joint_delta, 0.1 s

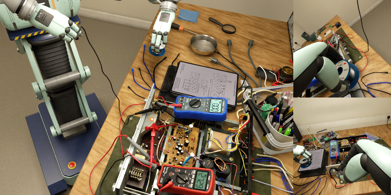R joints 141 37 -112 125 -73 29 -100, 393 49 403, -25 57 -78, 92 40 0, 0, tips 15 37 124, 17 54 125, 6 45 63, -10 44 56. L joints -14 68 39 130 97 -81 -15, 377 360 237, 7 -3 -100, -70 71 -7, 37, tips 15 -21 123, 23 -74 124, 7 -73 124, -10 -43 56. Torso joints 369. Camera 1066 -112 879, -55 35 -75, 49 87 5

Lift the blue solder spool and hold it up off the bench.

R501499502499501501501500t503518493i503484493m500500500r500500500 L513466503509519532458485t502480495i499512498m499509498r500501501
